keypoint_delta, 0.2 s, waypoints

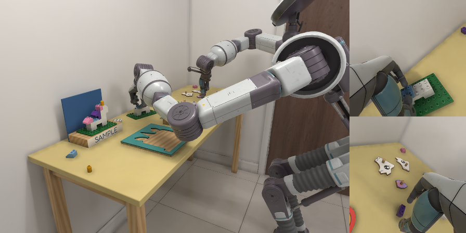R 195 408 1555, 0 100 -1, 29 1 96, 29, tips 22 24 154, 22 92 155, 9 55 93. L -211 410 1292, 7 100 5, 71 -1 -70, 14, tips 25 -34 133, 26 -80 136, 8 -56 79. Base. Camera 461, 0 34 94, 100 1 0

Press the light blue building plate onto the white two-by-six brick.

R500500500501500504499500496t500500500i500500500m500500500 L500501500490500510510500490t500496499i501504498m500500500 B500500500
